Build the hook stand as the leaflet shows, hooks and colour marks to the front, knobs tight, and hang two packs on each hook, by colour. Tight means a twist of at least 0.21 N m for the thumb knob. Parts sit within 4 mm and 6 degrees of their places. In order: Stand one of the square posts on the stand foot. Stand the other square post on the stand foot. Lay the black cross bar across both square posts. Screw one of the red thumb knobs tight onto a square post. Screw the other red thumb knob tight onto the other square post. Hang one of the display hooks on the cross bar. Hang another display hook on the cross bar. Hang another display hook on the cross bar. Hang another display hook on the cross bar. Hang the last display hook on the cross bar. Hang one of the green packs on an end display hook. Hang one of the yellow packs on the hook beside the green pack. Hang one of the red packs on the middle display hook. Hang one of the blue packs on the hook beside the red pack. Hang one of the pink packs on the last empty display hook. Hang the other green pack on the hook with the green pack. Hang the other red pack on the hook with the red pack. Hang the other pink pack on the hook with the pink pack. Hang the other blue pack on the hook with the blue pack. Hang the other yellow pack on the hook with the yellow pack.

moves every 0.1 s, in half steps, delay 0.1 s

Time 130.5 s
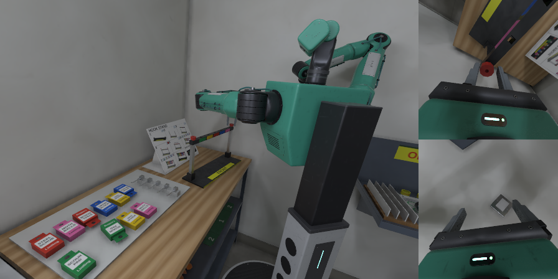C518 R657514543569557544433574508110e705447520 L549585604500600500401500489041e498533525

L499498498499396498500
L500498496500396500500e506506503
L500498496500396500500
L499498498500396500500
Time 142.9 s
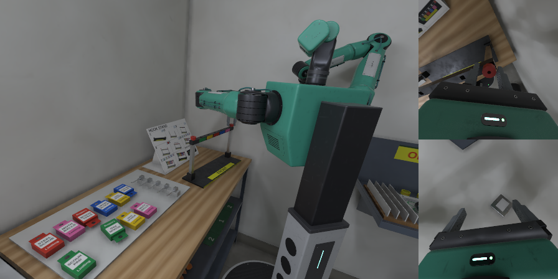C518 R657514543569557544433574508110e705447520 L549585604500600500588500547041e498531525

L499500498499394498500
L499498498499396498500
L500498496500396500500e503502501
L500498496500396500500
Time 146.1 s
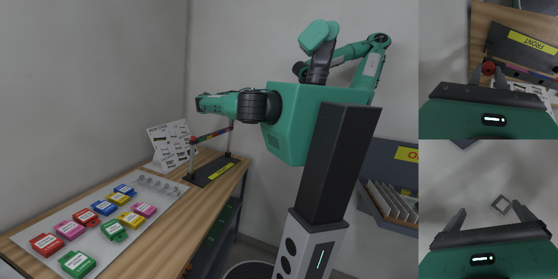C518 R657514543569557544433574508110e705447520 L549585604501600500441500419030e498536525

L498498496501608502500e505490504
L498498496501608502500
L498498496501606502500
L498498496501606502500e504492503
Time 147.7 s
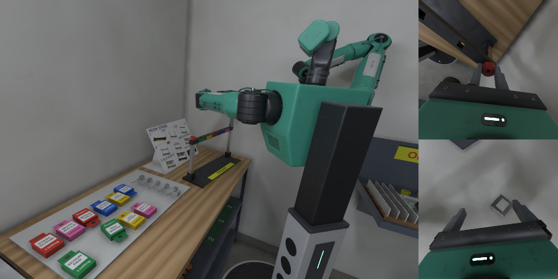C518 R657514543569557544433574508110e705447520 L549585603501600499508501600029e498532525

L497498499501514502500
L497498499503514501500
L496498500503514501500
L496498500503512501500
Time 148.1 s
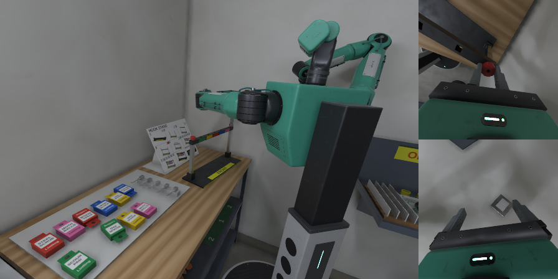C518 R657514543569557544433574508110e705447520 L549585603501600499518501598029e498532525

L497498499503512501500
L497498499503514501500
L497498499503514501500
L498498496500498500500
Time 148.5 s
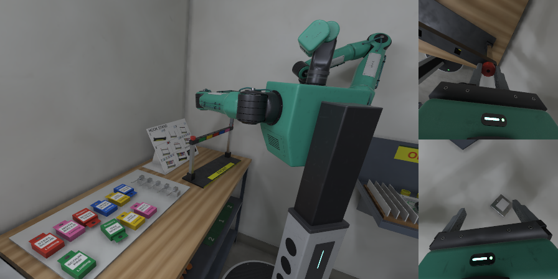C518 R657514543569557544433574508110e705447520 L549585603501600499527500596029e498532525

hold
hold
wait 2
L499498498500498500514
hold
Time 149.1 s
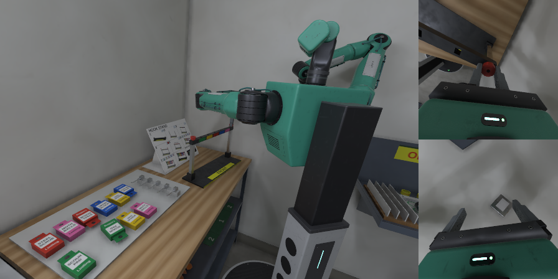C518 R657514543569557544433574508110e705447520 L550585603501600499526500596029e498533525

hold
hold
hold
L500484496
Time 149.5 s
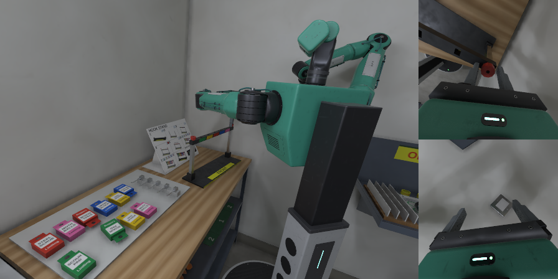C518 R657514543569557544433574508110e705447520 L549586603501600499526501597043e498533525

L498466496
L495450487500496500500
L491444473500492500497
L482454448500486500500
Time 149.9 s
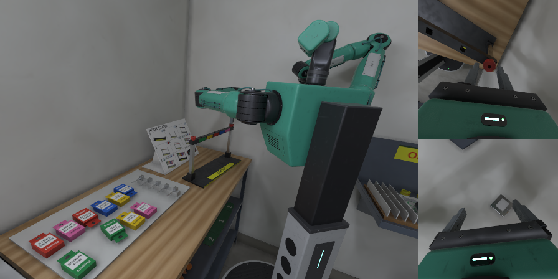C518 R657514543569557544433574508110e705447520 L548576601500600500523500597043e495529524

L474470421499478498500e435492462
L472488404499472498500e428500454
L472500395498470501497e431506450
L476512395498472501500
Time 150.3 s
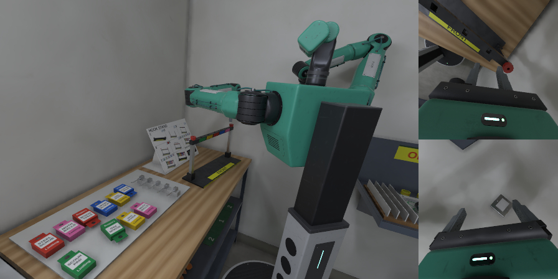C518 R656514543569557544433574508110e705447519 L543573582501600500504500600037e480528513

L481522395497472499500
L484528396497472499500
L482536397498472501497
L481542399498474501500
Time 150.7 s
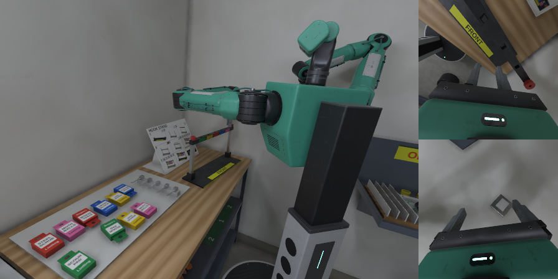C518 R657514543569557544433574508110e705448519 L540579560500600500483500598034e468533501

L482544401497474499500e456518442
L481548404497474499500
L479548407500476500500
L476552407500476500500
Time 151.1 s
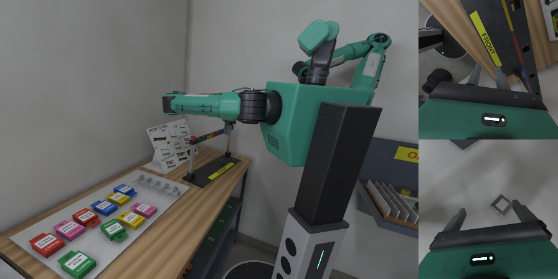C518 R656514543569557544433574508110e705447520 L536589539501600500464500593034e459537487

L472552408497476499500
L470552412497476499500
L466552414498476501500
L463552416500476500500
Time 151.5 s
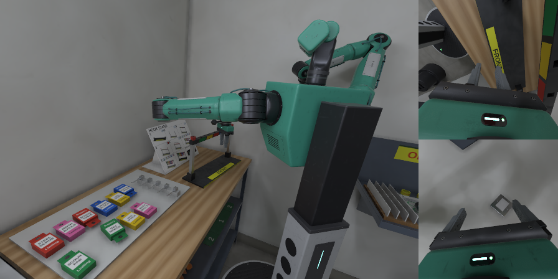C518 R656514543569557544433574508110e705447520 L530599522501600500450501586034e453541474

L459552418500476500500
L453552419498478501500
L447550421498478501500
L443546426500478500500
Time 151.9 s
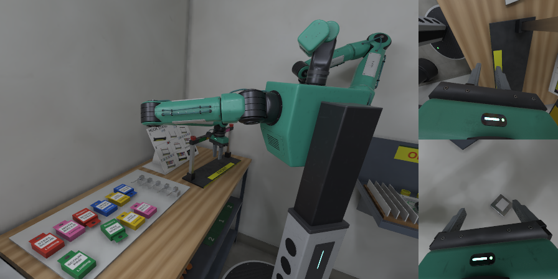C518 R656514543569557544433574508110e705447520 L519612502501600499434501575034e446542447

L439546426500478500500
L436542430500478500500
L431540432500478500500
L425538438500478500500
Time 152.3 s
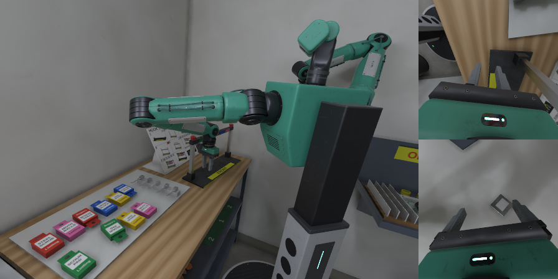C518 R656514543569557544433574508110e705447520 L505622487502600500422501562034e446533423

L421534440498478501500
L418530443499480503500
L416526447501480502500
L416524452500480500500
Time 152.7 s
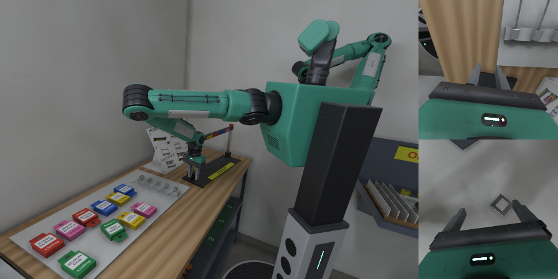C518 R656514543569557544433574508110e705448520 L487630474501600500413501549034e449522407

L420518459500484500500e515470456
L436512468500488500500e514484466
L457508478500490500500e508486480
L479504486e503496494
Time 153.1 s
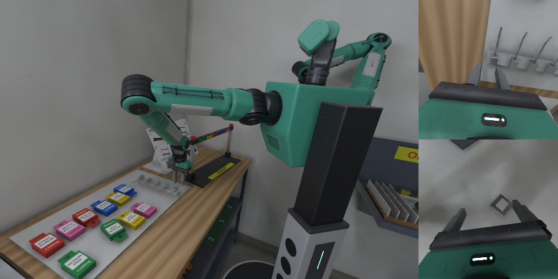C518 R656514543569557544433574508110e705448520 L474633467502600499409502541034e451518400

hold
hold
hold
hold
hold
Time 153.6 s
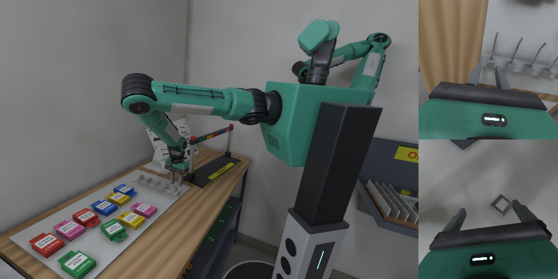C518 R656514543569557544433574508110e705447520 L472634466502600499408502540034e452517399

hold
L505498502
hold
hold
hold
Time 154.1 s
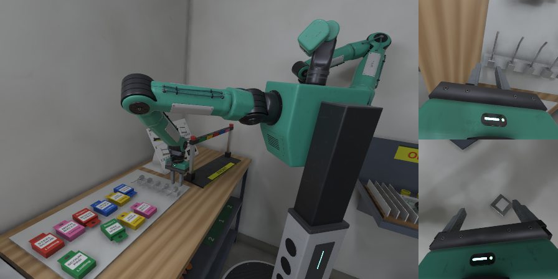C518 R656514543569557544433574508110e705447520 L473634467502600499408502540034e452517400

L497510499501500502500
L494522501502502504500
L496528502
L498528501
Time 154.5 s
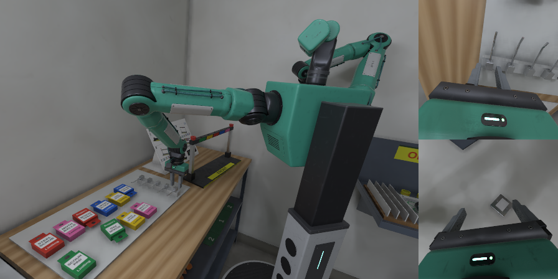C518 R656514543569557544433574508110e705447520 L471637467500600500409500541034e451518401

L502524499
L504516498
hold
L501500497
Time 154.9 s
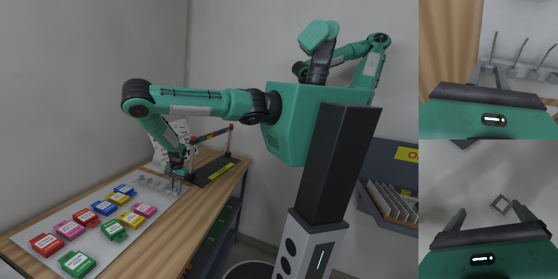C518 R656514543569557544433574508110e705447520 L471642467500600500409500541034e450521405

hold
hold
L502498499500500500466
hold
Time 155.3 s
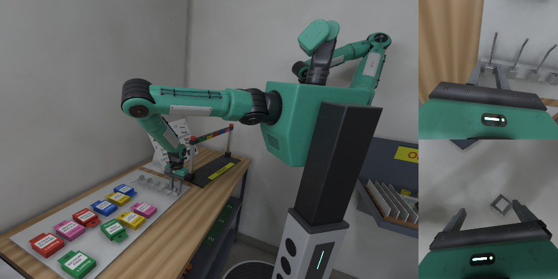C518 R656514543569557544433574508110e705447520 L471642467500600500409500541031e450521405

hold
hold
L504494498
L504480498
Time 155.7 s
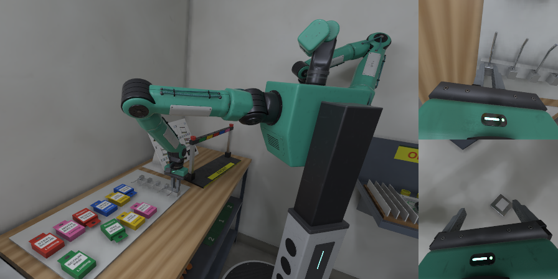C518 R656514543569557544433574508110e705447520 L471642467500600500409500541017e450521405

L502466499
L502456499
L504450498
L504440498
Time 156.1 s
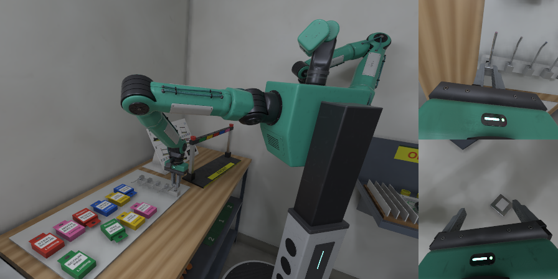C518 R656514543569557544433574508110e705447520 L471633467500600500409500541017e452516400

L505430502500496500500
L515422510500486500500
L524418519500476500500
L535414529498468501500e505504484
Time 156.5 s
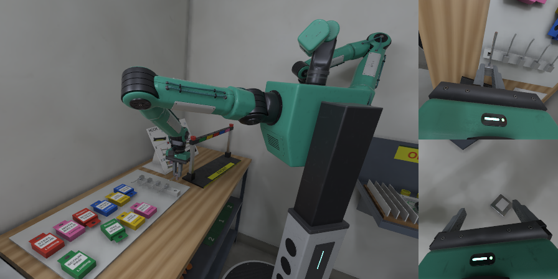C518 R656514543569557544433574508110e705447520 L474617469500600500405500531017e455511393

L545412538500466500500
L550414544500464500500
L554418546500464500500
L556420550500464500500
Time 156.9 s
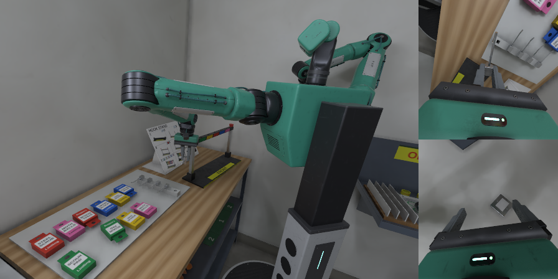C518 R656514543569557544433574508110e705448520 L483599479500600500400500505017e454515395

L557420553500464500500
L555424557500462500500
L555428562500460500500
L552432570499456498500
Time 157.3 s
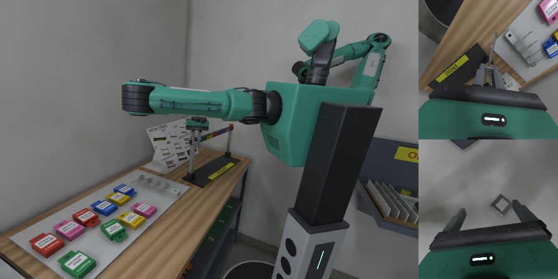C518 R656514543569557544433574508110e705447520 L494582491499600499403499477017e448523411

L548438579499452498500
L538454589500444500500e490528632
L525470595500438500500e499520623
L503496591500440500500e503516591
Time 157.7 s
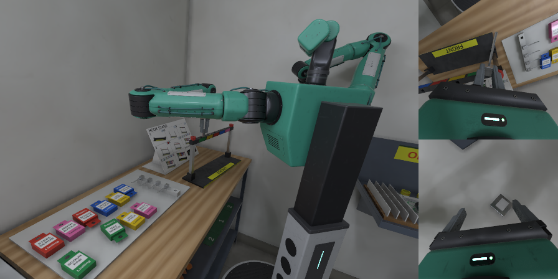C518 R656514543569557544433574508110e705447520 L501572511500600498420499439017e444529439

L485518580503444501500
L481522558503458501500
L484520533501474502500
L490510515501488502500
